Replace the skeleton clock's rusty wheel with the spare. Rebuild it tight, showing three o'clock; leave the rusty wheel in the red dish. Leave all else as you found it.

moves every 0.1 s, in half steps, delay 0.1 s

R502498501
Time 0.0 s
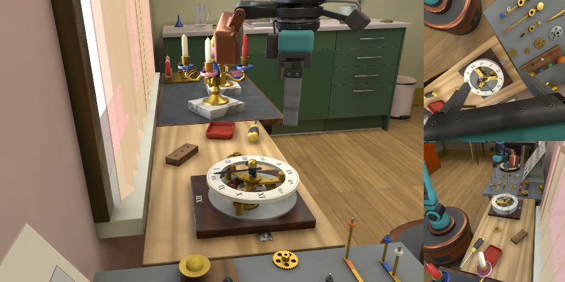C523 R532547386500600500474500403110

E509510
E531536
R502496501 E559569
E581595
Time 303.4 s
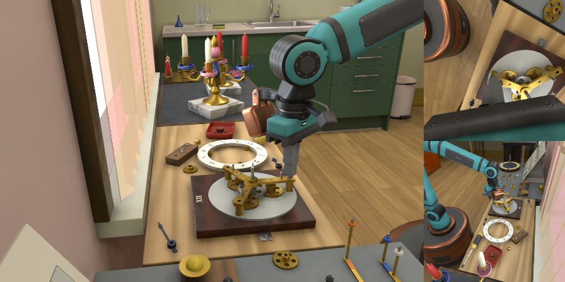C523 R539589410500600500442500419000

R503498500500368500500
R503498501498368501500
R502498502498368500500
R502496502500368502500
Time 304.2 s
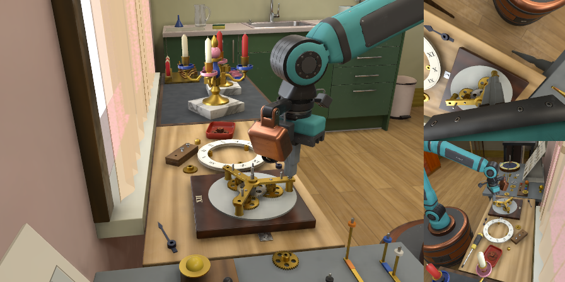C523 R539589410500600500586500448000

R503498501500368500500
R503498501500368500500
R502498500500368500500
R502498500500368500500
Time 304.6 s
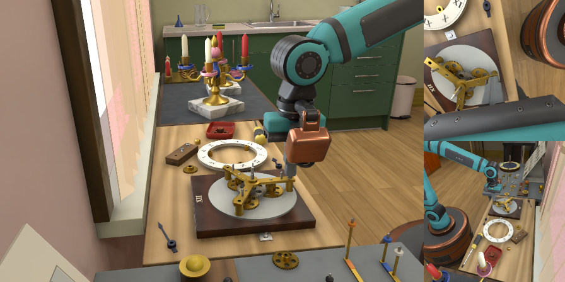C523 R539589410500600500598500518000

R502498501500368500500
R502498501501368498500
R502496501501368498500
R501498502500376500500
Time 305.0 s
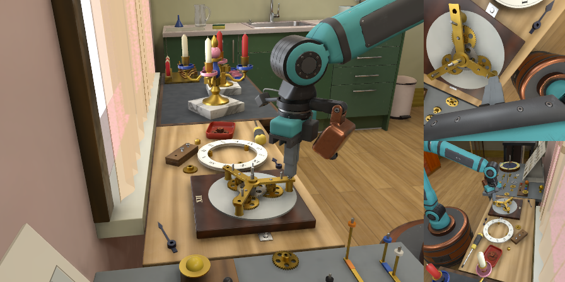C523 R539589410500600500545500589000

R503506501500414500500
R502514501500466500500
R502512500500534500500
R502510500500588500500
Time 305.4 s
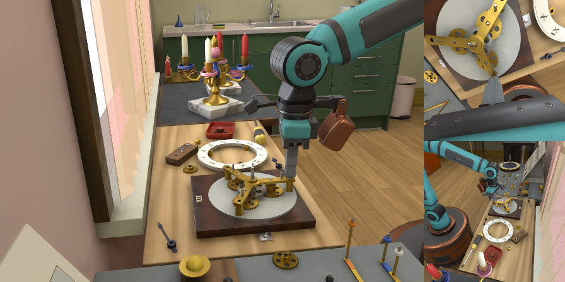C523 R539590410500600500516500599000

R502510500500622500500
R500510500500632500500
R500510500500634500500
R500510500500634500500
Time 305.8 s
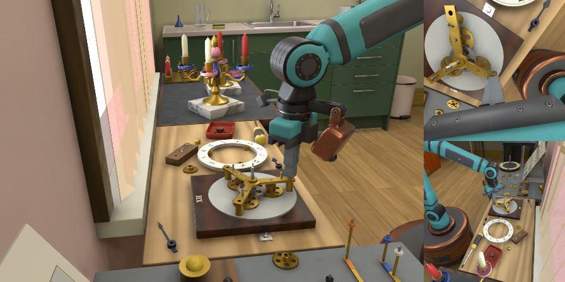C523 R539590410500600500573500568000

R502510501500636500500
R502510501499636502500
R502510500500636502500
R502510502500634502500
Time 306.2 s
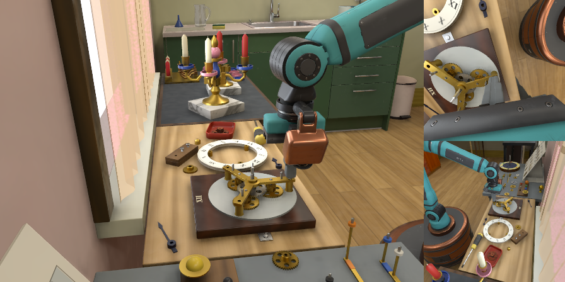C523 R539590409500600500600500492000

R500510502500634500500
R501510502500634500500
R501510502500634500500
R501510501500634500500
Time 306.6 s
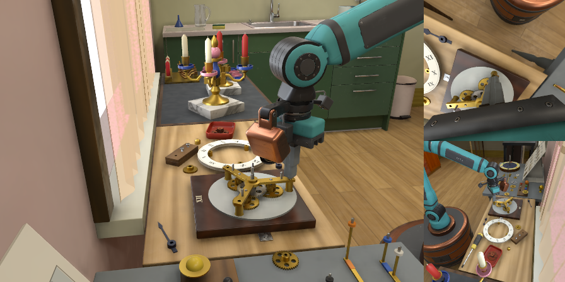C523 R539590409500600500554500416000

R502510501502634501500
R502510501502636501500
R502510502502636500500
R502510502500634500500
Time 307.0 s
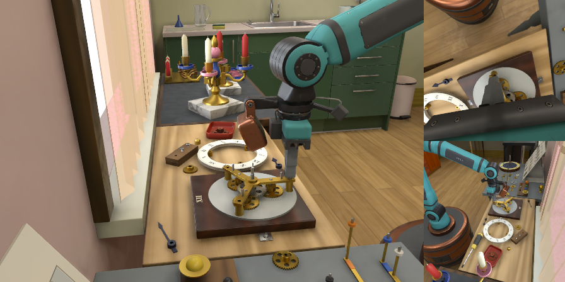C523 R539590409500600500475500403000

R502510501500634500500
R503510501500634500500
R503510500502636499500
R502510501501634498500
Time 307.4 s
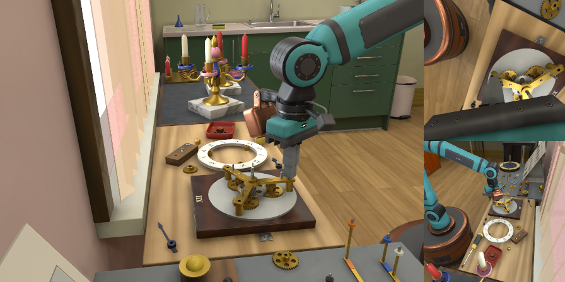C523 R539590410500600499412499453000

R502510501501634498500
R502510501500634500500
R502510500500636500500
R502510500500634500500
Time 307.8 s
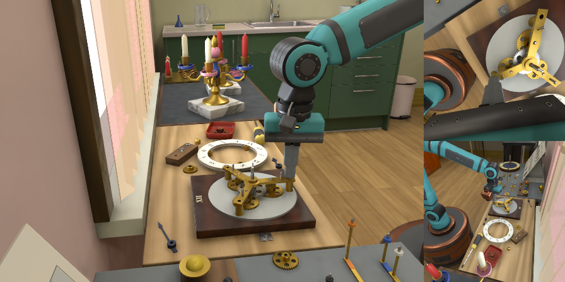C523 R539590410500600500405500532000

R503510501500634500500
R503510501499626498500
R503510500499590499500
hold
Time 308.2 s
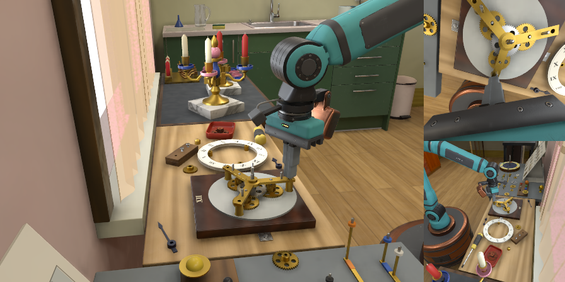C523 R539590410500600500452500588000

R503510499500514500500
hold
hold
R502500501
R502492501500494500500
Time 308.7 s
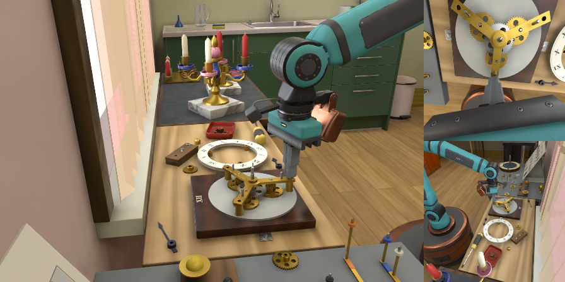C523 R539590410500600500457500590000

R502490501500456500500
R503490499500412500500
R503494499500380500500
R503496500500370500500
